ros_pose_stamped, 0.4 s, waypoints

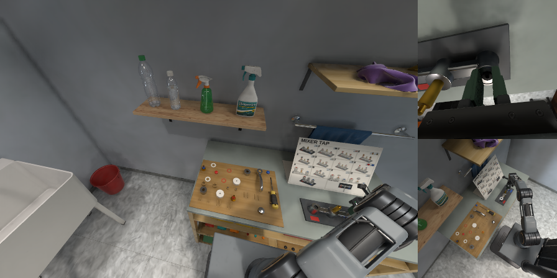R 432 -470 69, -1 0 -100, 0 -100 0, 17. Base. Camera 21 184 808, 72 16 -68, 21 -98 0
pose: {position: {x: 0.4316, y: -0.4695, z: 0.0691}, orientation: {x: -1.000, y: -0.002, z: 0.003, w: 0.001}}
gripper: {position: 0.0175}
base: {forward: 0.0000, left: 0.0000, turn_left: 0.000}

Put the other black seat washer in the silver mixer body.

pose: {position: {x: 0.4317, y: -0.4692, z: 0.0800}, orientation: {x: -1.000, y: -0.002, z: 0.003, w: 0.001}}
gripper: {position: 0.0417}
